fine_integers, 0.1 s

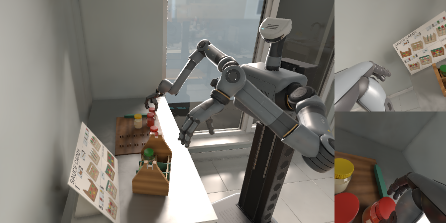R 411 -632 104, 0 0 -100, 50 -86 0, 56, tips 17 10 124, 27 83 125, 6 83 125, -13 40 67. L 568 187 398, 0 0 -100, -100 0 0, 96, tips 17 13 122, 29 -106 123, 6 -107 125, -18 -107 121. Camera 947 724 811, -39 -80 -45, -90 43 2
41062,-63240,10416,-30331,-8169,-33,5609,1683,1044,12352,2682,8265,12462,560,8342,12470,-1310,4018,6672,56844,18737,39790,22212,-22214,-7,9600,1685,1264,12196,2906,-10601,12348,560,-10693,12458,-1799,-10700,12100

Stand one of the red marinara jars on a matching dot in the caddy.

41000,-63252,9944,-30347,-8170,-51,5617,1706,968,12353,2717,8279,12464,560,8380,12480,-1332,4009,6598,56832,18767,39792,22212,-22214,-6,9600,1684,1264,12196,2906,-10599,12348,560,-10691,12459,-1799,-10702,12099
